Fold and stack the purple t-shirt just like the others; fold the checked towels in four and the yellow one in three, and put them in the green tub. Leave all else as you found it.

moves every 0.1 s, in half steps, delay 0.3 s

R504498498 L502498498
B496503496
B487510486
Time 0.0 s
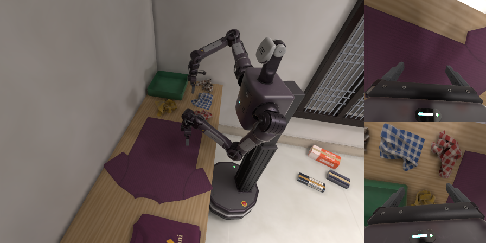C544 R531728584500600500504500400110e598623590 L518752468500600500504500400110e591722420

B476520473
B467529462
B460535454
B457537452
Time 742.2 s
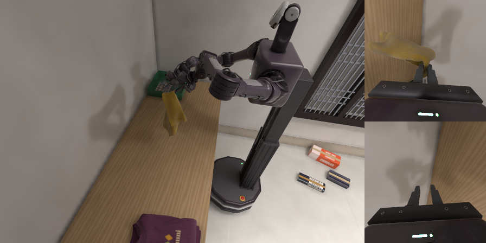C544 R470698543424561479562578503027e595663587 L495661482431571515431429515010e547595400

hold
hold
hold
hold
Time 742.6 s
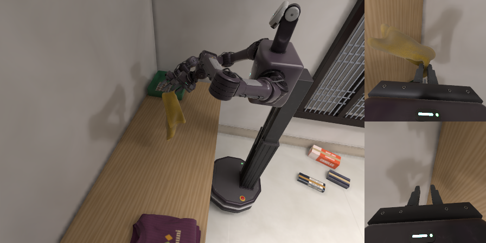C544 R470698543424561479562578503027e595663587 L495661482431571515431429515010e547595400

hold
hold
hold
hold
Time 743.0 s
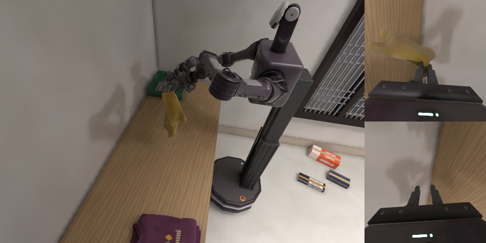C544 R470698543424561479562578503027e595663587 L495661482431571515431429515010e547595400

hold
hold
hold
hold
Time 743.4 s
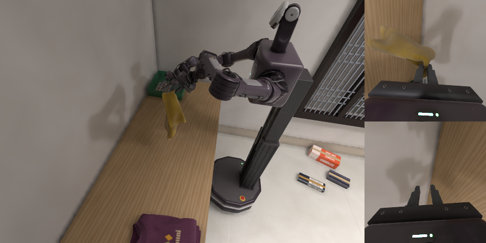C544 R470698543424561479562578503027e595663587 L495661482431571515431429515010e547595400

hold
hold
R508498499497500499500
R513498499494500496500
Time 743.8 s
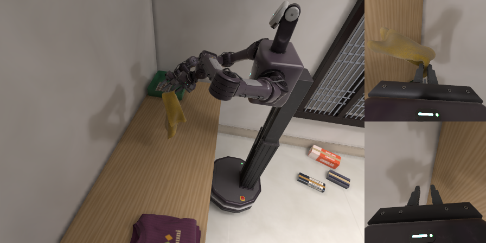C544 R470698543424561479562578503027e595663587 L495661482431571515431429515010e547595400

R519498498487500495500
R528500498481500493503
R536502497476500491500
R539502494473500488500
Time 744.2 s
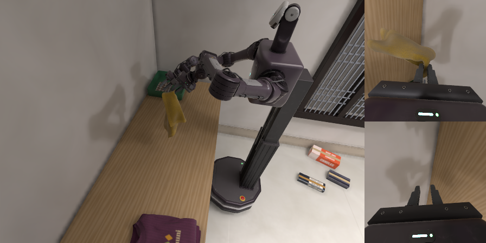C544 R472698543425562476564577499027e596663587 L495661482431571515431429515010e547595400

R541504493472498486500
R541504493472498486500
R541504488473498488500
R540504486471500489500
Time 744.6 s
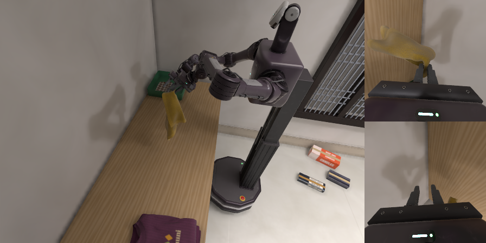C544 R480699542431562463570570484030e601665589 L495661482431570515431429515010e547595400

R541506488470500487503
R541506488473498488500
R541504488473498488500
R540504486472500486504
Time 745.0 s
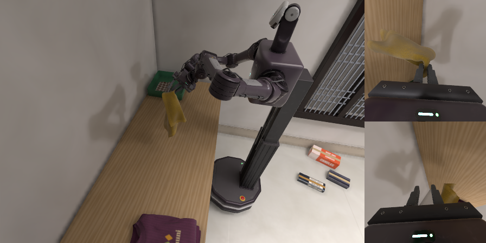C544 R489701540436559450576557470030e606667591 L495661482431571515431429515010e547595400

R539506485473500488500
R541508484471498489500
R542508481471498489500
R540510477473500488500
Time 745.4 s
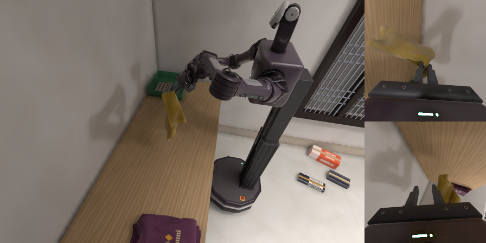C544 R497702537442552438581542460034e612670591 L495661482431571515431429515010e547595400

R538512472472500486500
R537512470470498487503
R537514470471498489500
R538514468473500488504
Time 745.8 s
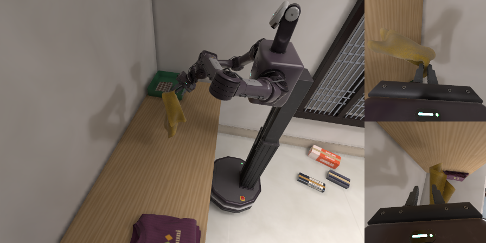C544 R506705532447542427585524453034e618674590 L495661482431571515431429515010e547595400

R534512469475500489500
R528510474479498492500
R520508482487498495500
R512504488492500497500
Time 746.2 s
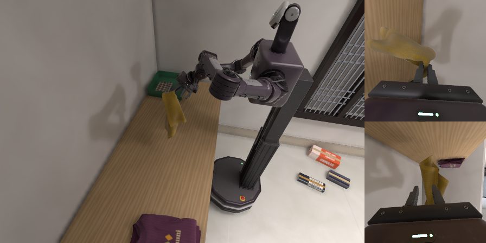C544 R513708526451531419586506450038e623678586 L495661482431571515431429515010e547595400

R506500493
R504500498
hold
hold
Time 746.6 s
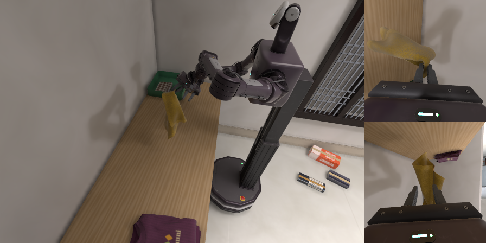C544 R516709523452526416587500450038e624679585 L495661482431571515431429515010e547595400

hold
hold
R501498497
hold
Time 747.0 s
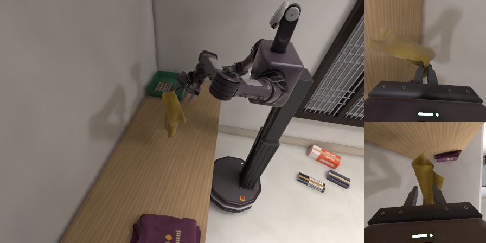C544 R516709523452526416587500450038e625679585 L495661482431571515431429515010e547595400

R503500497
hold
hold
hold
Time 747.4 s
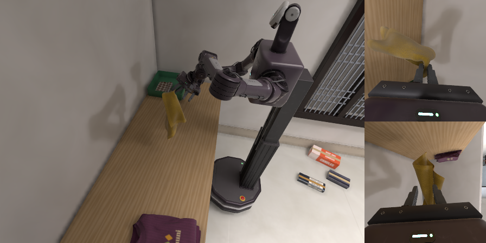C544 R516709523452526416587500450038e624679585 L495661482431571515431429515010e547595400

hold
R502498499
hold
hold
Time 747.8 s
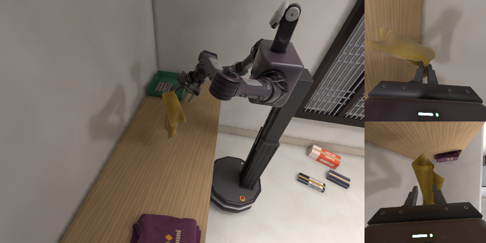C544 R516709523452526416587500450038e624679585 L495661482431571515431429515010e547595400

hold
hold
hold
hold
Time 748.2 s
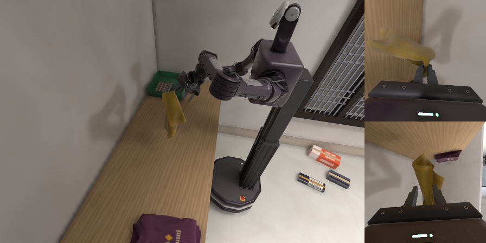C544 R516709523452526416587500450038e624679585 L495661482431571515431429515010e547595400

hold
hold
hold
hold
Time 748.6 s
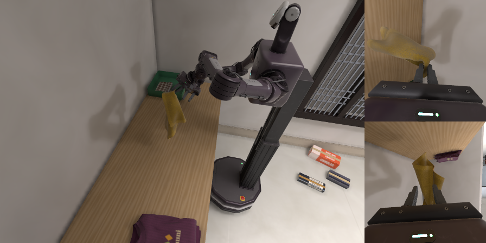C544 R516709523452526416587500450038e624679585 L495661482431571515431429515010e547595400

hold
hold
hold
hold
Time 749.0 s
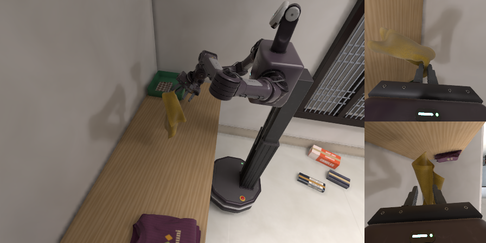C544 R516709523452526416587500450038e624679585 L495661482431571515431429515010e547595400

hold
hold
hold
hold
hold
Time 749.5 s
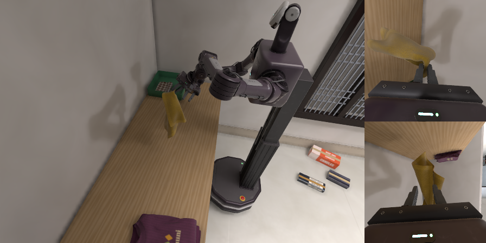C544 R516709523452526416587500450038e624679585 L495661482431571515431429515010e547595400

hold
hold
hold
hold
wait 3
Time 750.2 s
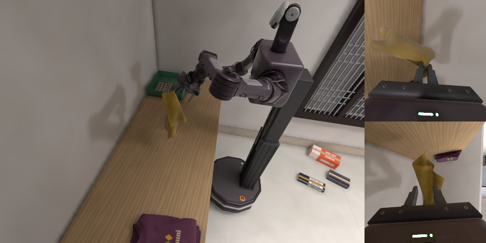C544 R516709523452526416587500450038e624679585 L495661482431571515431429515010e547595400

hold
hold
hold
hold
hold
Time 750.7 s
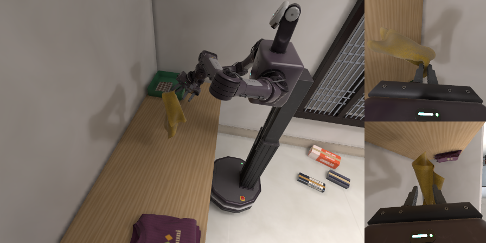C544 R516709523452526416587500450038e624679585 L495661482431571515431429515010e547595400

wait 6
R504500498498500501500 L504494498500502500500
R505500498496500502500 L505488498500504500500
R507504497494502505500 L506480499500506500500
R507506497490504507500 L509472500500508500500
R509508496488504508500 L512466501500512500500
R508510494487504510500 L513464501500514500500
R508510494487504510500 L512462503501514502500
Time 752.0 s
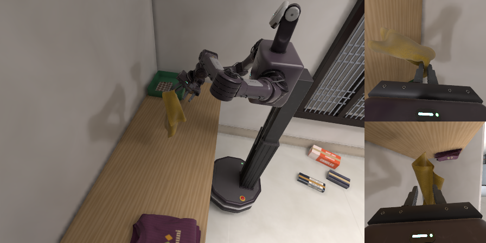C544 R517710523450521416586500449038e626681583 L496658483431571518432429518010e549594398

R508512494486504508500 L512464503500514500500
R506512493485504511500 L513464505500514500500
R507512492485504511500 L516464506500514500500
R506510495487504510500 L517466508500514500500
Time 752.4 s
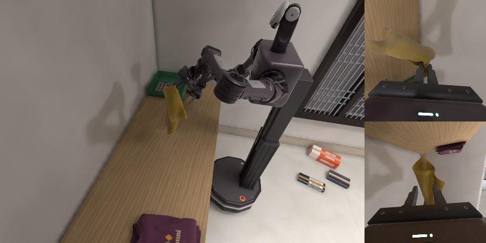C544 R518713522447509416585501447038e629683580 L498651483433570525434429525010e552593393

R506510495487504510500 L516466506500514500500e512492488
R506512493486504508500 L516468506500514500500e512492488
R503512492486504508500 L517468508500514500500e509494491
R500510491485504511500 L517468508500516500500
